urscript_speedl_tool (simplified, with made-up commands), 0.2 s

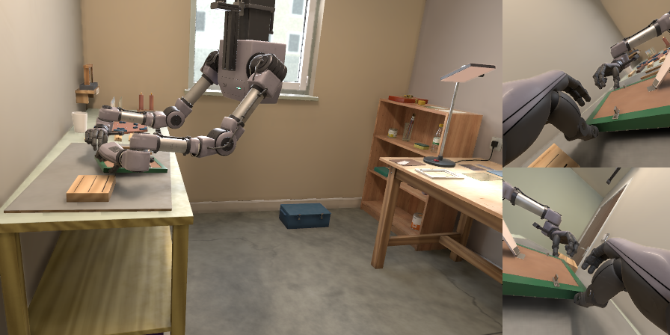R -588 425 1479, 18 69 -70, 6 -72 -69, 47, tips 12 12 125, 23 74 126, 5 75 125, -11 40 66, -27 38 60. L -503 426 1338, -53 69 49, 58 72 -38, 48, tips 12 -11 125, 23 -75 125, 5 -74 125, -11 -40 66, -27 -38 60. Base. Camera 496, 2 29 96, 100 -8 0

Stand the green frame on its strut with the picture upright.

right: speedl(in_tool([-0.028, 0.123, -0.096, -0.22, -0.41, -0.46]), a=5)
right: rq_move(171)
right: set_thumb([0.010, 0.011, -0.003])
right: set_index([0.000, 0.000, 0.000])
right: set_middle([0.000, 0.000, 0.000])
right: set_ring([0.000, 0.000, 0.000])
right: set_little([0.000, 0.000, 0.000])
left: speedl(in_tool([-0.026, -0.118, -0.097, 0.25, -0.37, 0.42]), a=5)
left: rq_move(169)
left: set_thumb([0.004, -0.017, 0.001])
left: set_index([0.000, 0.000, 0.000])
left: set_middle([0.000, 0.000, 0.000])
left: set_ring([0.000, 0.000, 0.000])
left: set_little([0.000, 0.000, 0.000])
set_base([0.000, 0.000, 0.00])
